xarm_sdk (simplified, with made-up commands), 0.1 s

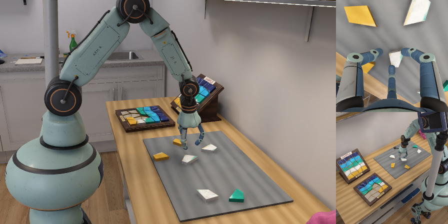R 454 12 77, 8 10 -99, 30 -95 -7, 48, tips 0 -32 147, 28 16 147, -28 16 146. Base. Camera 49 -1074 654, 26 90 -36, 96 -27 1
arm.set_servo_cartesian([454.2, 12.3, 77.4, -176.0, -5.8, 17.0])
arm.set_gripper_position(286)
arm.move_thumb(0.0, -31.8, 146.6)
arm.move_index(27.6, 15.9, 146.6)
arm.move_middle(-28.0, 15.9, 146.5)
base.move(0.0, 0.0, 0.0)

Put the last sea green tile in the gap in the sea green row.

arm.set_servo_cartesian([465.6, -37.9, 77.5, -177.1, -5.1, 17.9])
arm.set_gripper_position(290)
arm.move_thumb(0.0, -32.3, 146.6)
arm.move_index(27.8, 16.3, 146.5)
arm.move_middle(-28.0, 16.0, 146.4)
base.move(-0.2, -0.2, 0.0)
